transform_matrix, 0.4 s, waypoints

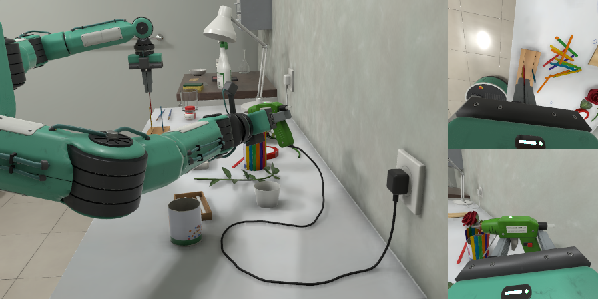R 734 241 182, 68 73 -3, 69 -63 37, 55. L 333 734 182, 1 2 -100, 100 3 1, 1. Base. Camera 637 -801 438, -3 95 -30, 100 2 -4
right matrix: -0.251 0.688 0.681 0.734 0.270 -0.626 0.732 0.241 0.930 0.368 -0.029 0.182; gripper: 0.055
left matrix: -0.034 0.999 0.005 0.333 0.999 0.033 0.021 0.734 0.021 0.006 -1.000 0.182; gripper: 0.001
base: 0.000 0.000 0.000

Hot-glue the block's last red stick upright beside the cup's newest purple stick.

right matrix: -0.252 0.688 0.681 0.735 0.268 -0.626 0.732 0.241 0.930 0.367 -0.026 0.182
left matrix: 0.079 0.997 0.008 0.359 0.997 -0.079 0.018 0.697 0.019 0.007 -1.000 0.252; gripper: 0.000
